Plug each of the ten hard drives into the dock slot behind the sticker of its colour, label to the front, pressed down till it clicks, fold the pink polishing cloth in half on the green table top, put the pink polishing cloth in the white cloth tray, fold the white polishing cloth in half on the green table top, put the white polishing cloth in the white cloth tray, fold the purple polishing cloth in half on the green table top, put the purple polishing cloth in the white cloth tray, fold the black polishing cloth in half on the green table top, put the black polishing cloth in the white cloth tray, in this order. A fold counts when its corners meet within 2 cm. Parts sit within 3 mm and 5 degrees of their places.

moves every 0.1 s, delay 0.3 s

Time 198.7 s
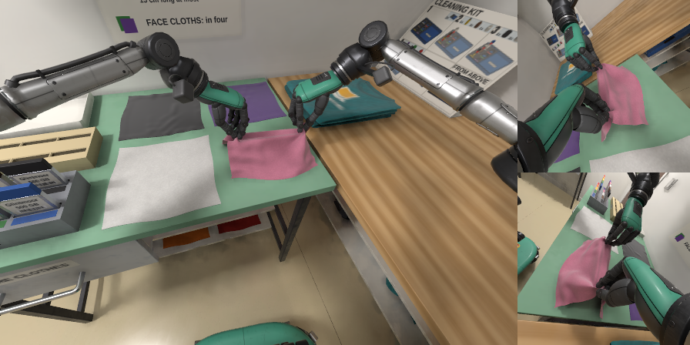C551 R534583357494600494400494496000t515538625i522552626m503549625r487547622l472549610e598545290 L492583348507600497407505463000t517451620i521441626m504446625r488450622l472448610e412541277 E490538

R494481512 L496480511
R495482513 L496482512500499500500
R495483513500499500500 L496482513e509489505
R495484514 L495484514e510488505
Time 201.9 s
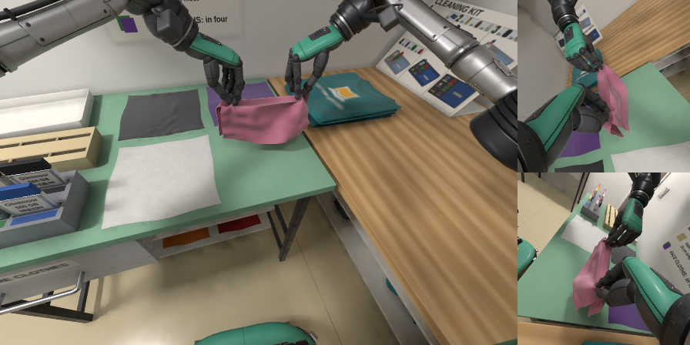C551 R531567360495600495400494493000t515538625i522552626m503549625r487547622l472549610e590538295 L491567350507600498409505460000t517451620i521440626m504446625r488450622l472448610e414533279 E490538

R507502474 L507503475
R507502474 L507503475
R507502475 L507502475
R507503476 L506502477
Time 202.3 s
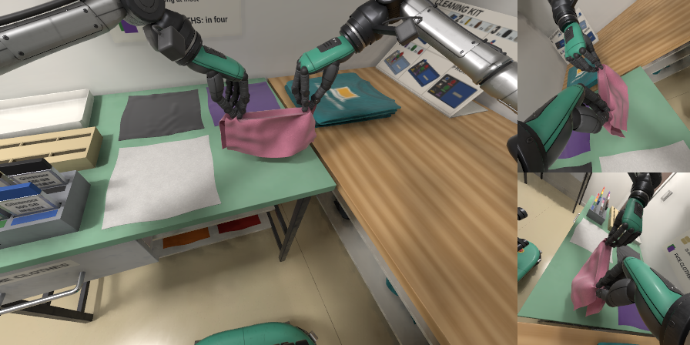C551 R534568351495600495400494493000t515538625i522552626m503549625r487547622l472549610e601540289 L493568341507600498409505460000t517451620i521441626m504446625r488450622l472448610e408533275 E490538

R506502479 L506502479e492496494
R505501483 L505502483
R504501487 L504501486
R503501490 L502501490
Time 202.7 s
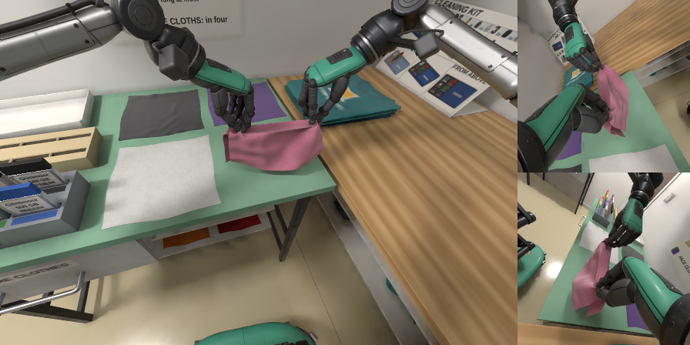C551 R537569341494600495400494493000t515538625i522552626m503549625r487547622l472549610e608541282 L496570331507600498409505460000t517451620i521441626m504446625r488450622l472448610e404533272 E490538

R502501494 L501500494
L501500497
R501500499
hold
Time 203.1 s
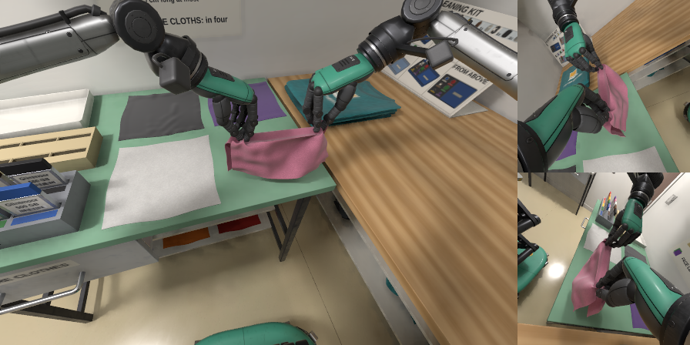C551 R538570337494600495400494493000t515538625i522552626m503549625r487547622l472549610e611541279 L497570327507600497409505460000t517451620i521441626m504446625r488450622l472448610e403532271 E490538

hold
hold
R500501501e500495501 L499500501
R499502502e500498500 L499502502
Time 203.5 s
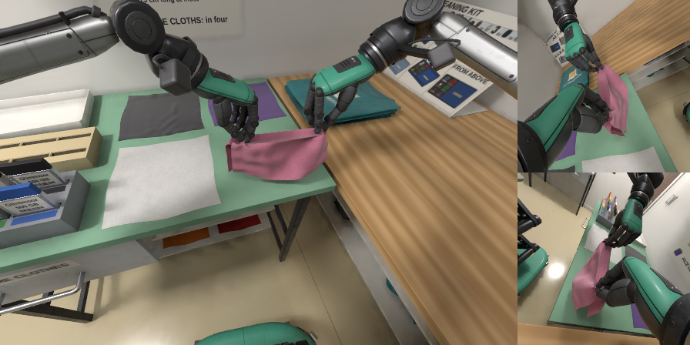C551 R538570337494600494400494493000t515538625i522552626m503549625r487547622l472549610e612541279 L497570326507600497409505460000t517451620i521441626m504446625r488450622l472448610e403532271 E490538

R499503503e498500502 L499504503
R499506504 L499506504
R499509506 L498509506
R498511508 L497511508
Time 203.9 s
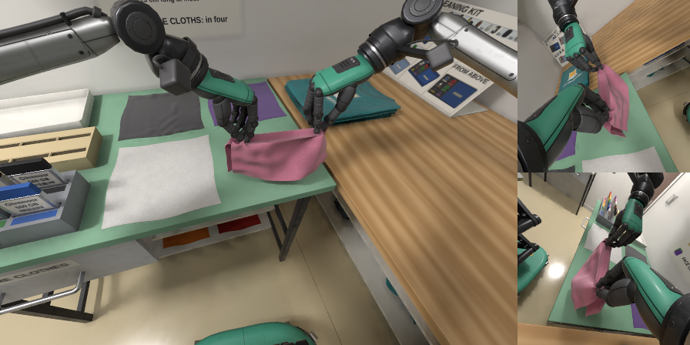C551 R538571337494600494400494493000t515538625i522552626m503549625r487547622l472549610e611541279 L497571327507600497409505460000t517451620i521441626m504446625r488450622l472448610e403533271 E490538

R497512510 L497512510
R497513511 L496513511
R497513512 L496514512
R496513512 L496513512
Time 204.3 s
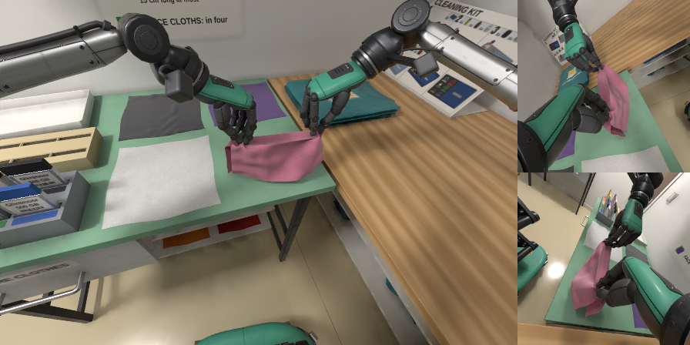C551 R537576341494600494400494493000t515538625i522552626m503549625r487547622l472549610e609542281 L496576331507600497409505460000t517451620i521441626m504446625r488450622l472448610e404535272 E490538

R496513513 L496513512
R497513513 L496513513
R497513513 L496512513
R497512513 L496512513
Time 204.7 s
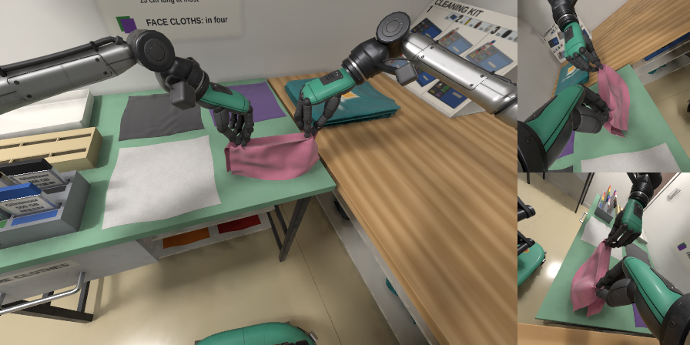C551 R535581346494600494400494493000t515538625i522552626m503549625r487547622l472549610e606545284 L494581336507600497409505460000t517451620i521441626m504446625r488450622l472448610e406538273 E490538

R496512513 L496512513
R496511513 L496511514
R496511514 L496511514e507502504
R497511514 L496511514
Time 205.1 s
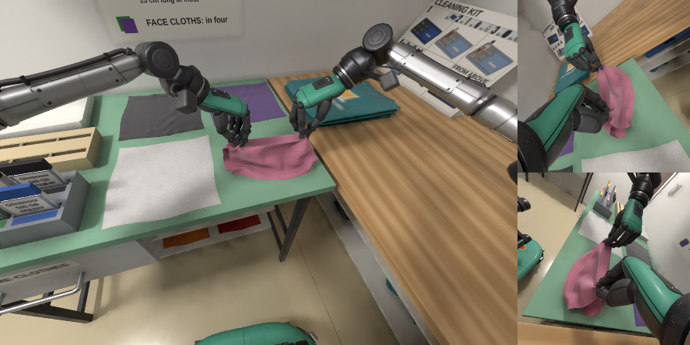C551 R534587352494600494400494493000t515538625i522552626m503549625r487547622l472549610e601547287 L493587342507600497409505460000t517451620i521441626m504446625r488450622l472448610e408541275 E490538

R497512514 L495511514
R496512514 L496511514
R496510514 L495510514
R496509515 L496511514
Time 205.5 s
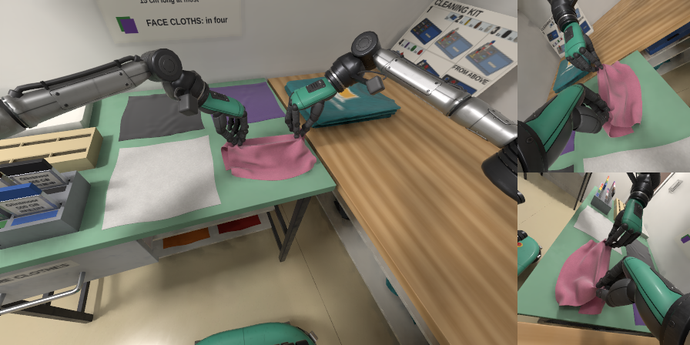C551 R532592358494600494400494493000t515538625i522552626m503549625r487547622l472549610e595548291 L491592348507600497409505460000t517451620i521441626m504446625r488450622l472448610e411543277 E490538

R496509515 L495510515
R496509516 L496509516
R496508516 L495508516
R496508516 L496507516
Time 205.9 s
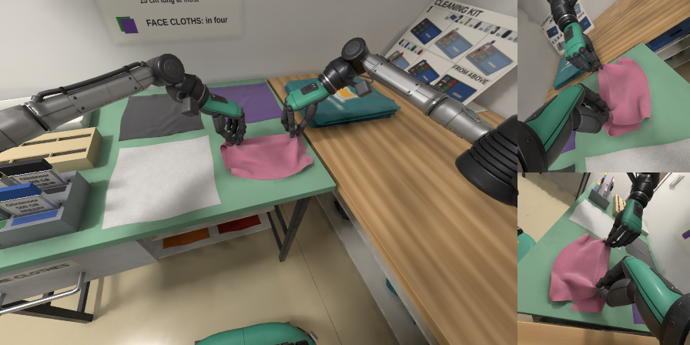C551 R531596363494600494400494493000t515538625i522552626m503549625r487547622l472549610e588550295 L490596353507600497409505460000t517451620i521441626m504446625r488450622l472448610e416546278 E490538

R496507517 L495506516
R496506517 L495506516
R496505516 L495505516
R496504514 L496504514
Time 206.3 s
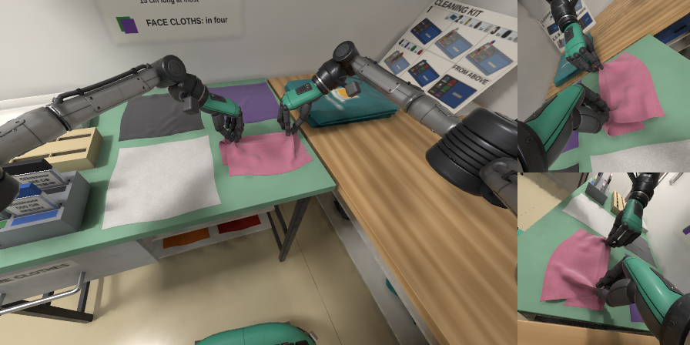C551 R529599370494600494400494493000t515538625i522552626m503549625r487547622l472549610e578549299 L488599360507600497409506460000t517451620i521441626m504446625r488450622l472448610e422547281 E490538

R497503510 L497503511
R498501506501500499500e462488504 L498502509
Re475492502
hold
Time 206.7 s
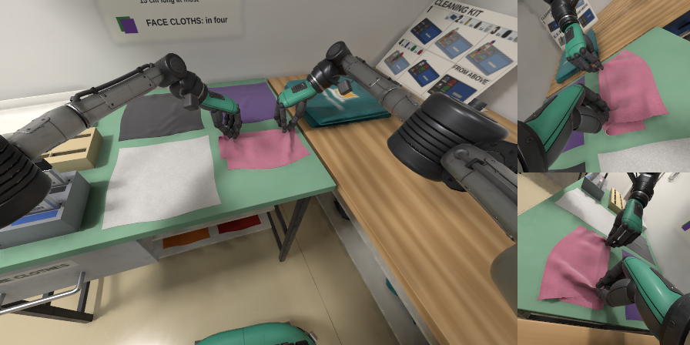C551 R528601376494600494400493493000t515538625i522552626m503549625r487547622l472549610e562546303 L487601366508600497409506460000t517451620i521441626m504446625r488450622l472448610e430548283 E490538

hold
hold
hold
Rt504531485 L499500500i499520492
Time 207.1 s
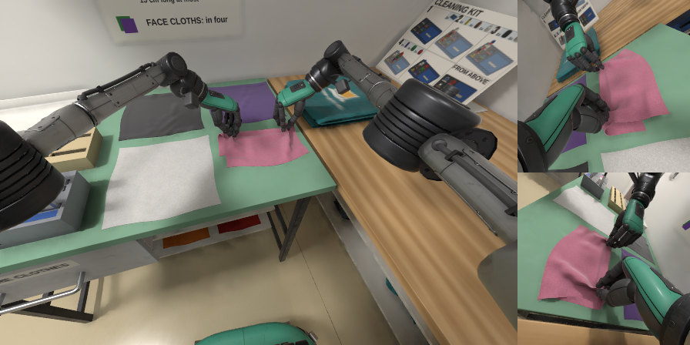C551 R527601377494600495400494493000t515538625i522552626m503549625r487547622l472549610e556543303 L487602367507600497409506460000t517451620i521441626m504446625r488450622l472448610e431548283 E490538

Rt502522490i498488495m501498498r500505500l500504500 Lt501490495i499514494m500503497r500496500l500497500
Rt501505497i499503500m501508500r500509500l499510500 Lt499507501i499503498m500495499r500490500l499491500
Rt500492500i499510500m501514501r499519502l500516500 Lt498518504i499495499m500490500r500486500l500488500
Rt500489501i499513500m500513501r500514501l500512500 Lt498521504i500494499m500490501l500492500
Rt500488501i500513499m500510500r500507499l500508500 Lm500494501r500494500l500493500
Rt500495500i500505499m500504500r501502498l501504500 Lt500506501l500496500
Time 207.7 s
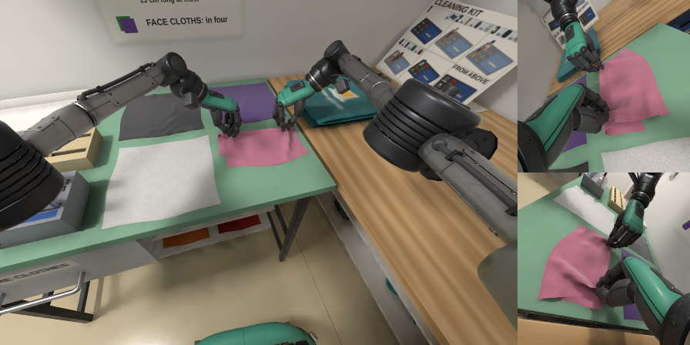C551 R528601377495600495400494493002t515539623i521556626m504556625r487557622l471559610e556543303 L486602367507600497409506459002t516458622i521441625m504441624r488441622l472440610e431548283 E490538

Ri500500499m500501500 Lt500501500
Ri500498500r500501500 Lt500499500i500501501
hold
hold
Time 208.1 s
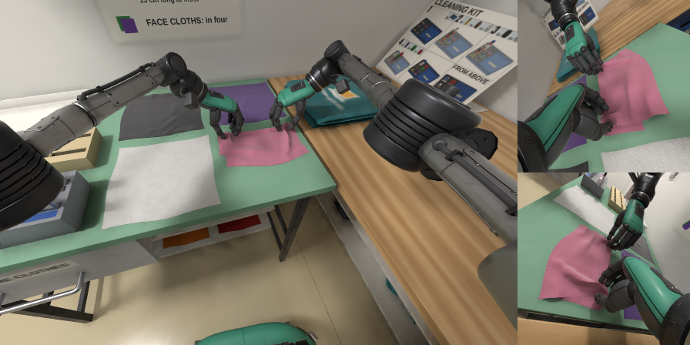C551 R528601377495600495400494493022t515528624i521566625m504565625r488565621l472567610e556543303 L486602367507600497409506459022t515472624i521435625m504435625r488435622l472433610e431548283 E490538

hold
R500496500e513503500 L500496499
R500492498 L501491498500500501500
R502486495 L501484496
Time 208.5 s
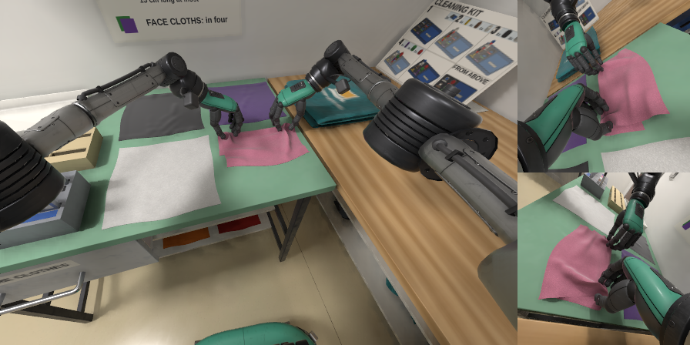C551 R528601377495600495400494493022t515528624i521565625m504565625r487565622l473567610e556543303 L487602367507600497409506459021t515471624i521436626m504435625r488435622l472433610e431548283 E490538

R503480492500500500500t500497500i500503500m500503500r500504500l500504500 L502479492t500502500i500497500m500498500r500497500l500497500e486488498
R504477484t500491500i500509500m500509500r500509500l500509500 L503478484t500508500i500492500m500492500r500491500l500492500
R506478475500500499500t500486500i500514500m500514500r500514500l500513500 L504480475t500513500i500487500m500487500r500490500l500487500
R509485468t500484500i500516500m500515500r500515500l500513500 L505486467499500501500t500517500i500484500m500486500r500489500l501486500
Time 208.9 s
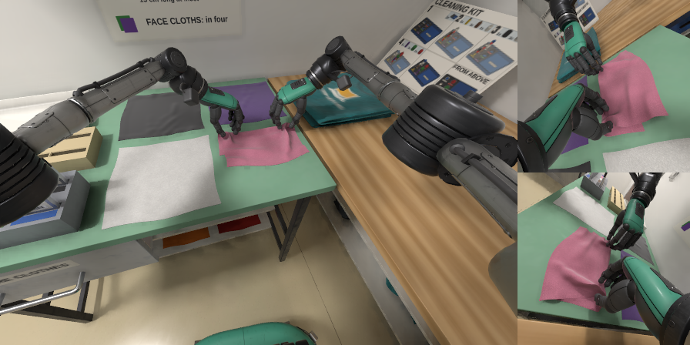C551 R528597375495600495400495493022t515528624i521565625m504565625r487565622l473568610e569545302 L487597366506600497409505459021t515471624i521436626m504435625r488435622l472433610e428545283 E490538

R509491464m500511500 L506491464i500488500m500488500r500488500
R509495463l500505499 L507495463l500495499
R509496464499500500500m500502500r500502500l500503500 L506495465l500497499e476494487
R508496469l500502500 L505495469499500500500
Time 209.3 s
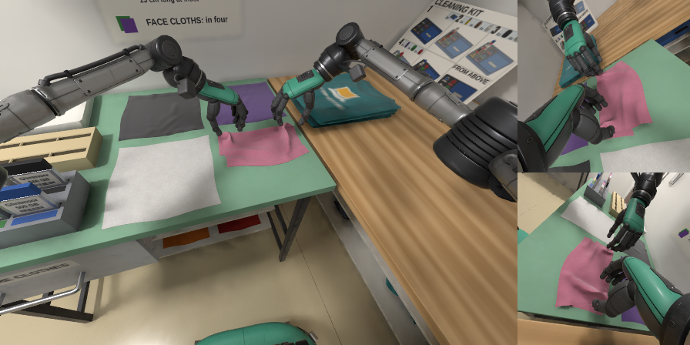C551 R530590365497600495400496493054t515512624i521581625m504581625r487582622l472583610e589547295 L488590355505600497409504459052t515487624i521420626m504420625r487422622l473417610e415542279 E490538

R507496475e522496485 L505496474
R505497482499500500500 L504498482
R503499489499500499500 L502499489
R501500495 L501500495499500501500
